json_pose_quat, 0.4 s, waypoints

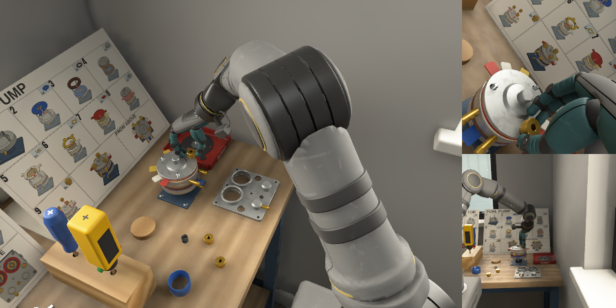R 479 -262 107, -1 -1 -100, 97 23 -2, 21, tips 13 22 104, 20 56 105, 6 56 105. Base. Camera 143 204 638, 33 -64 -69, -90 -43 -3
{"arm": {"position": [0.479, -0.262, 0.107], "rotation": [0.001, -0.621, -0.784, 0.009], "gripper": 0.021, "thumb": [0.013, 0.022, 0.104], "index": [0.020, 0.056, 0.105], "middle": [0.006, 0.056, 0.105]}, "base": [0.000, 0.000, 0.000]}

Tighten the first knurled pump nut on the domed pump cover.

{"arm": {"position": [0.478, -0.263, 0.107], "rotation": [0.002, -0.158, -0.987, 0.000]}}
